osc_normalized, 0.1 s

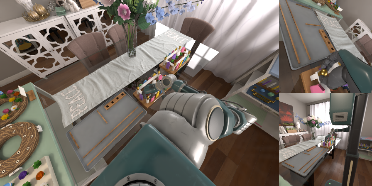R 274 -330 124, -1 3 -100, 81 59 1, 17, tips 15 31 125, 24 62 126, 6 63 126, -10 41 57, -21 41 52. Base. Head -46 60. Camera 96 -53 754, 35 -35 -87, -72 -69 0

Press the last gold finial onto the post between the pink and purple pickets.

[0.000, 0.000, -0.012, 0.000, 0.000, 0.000, 0.94, -0.006, -0.038, 0.006, 0.006, 0.024, 0.006, 0.001, 0.024, 0.011, 0.000, 0.000, 0.000, 0.000, 0.000, 0.000, 0.000, 0.000, 0.000, 0.000, 0.000]
